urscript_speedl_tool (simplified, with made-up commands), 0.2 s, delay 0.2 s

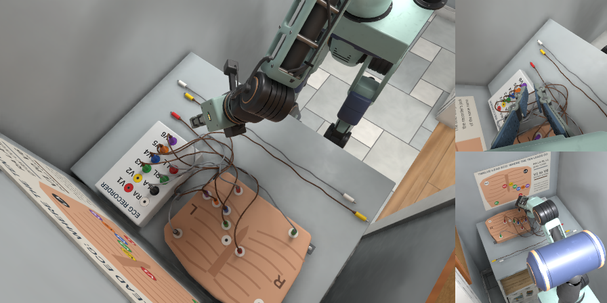R -99 663 362, -50 81 30, 83 34 45, 17. Base. Camera 828, -5 92 39, 100 5 0

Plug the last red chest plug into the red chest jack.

speedl(in_tool([0.023, 0.028, 0.131, 0.10, 0.35, -0.61]), a=5)
rq_move(223)
set_base([0.000, 0.000, 0.00])
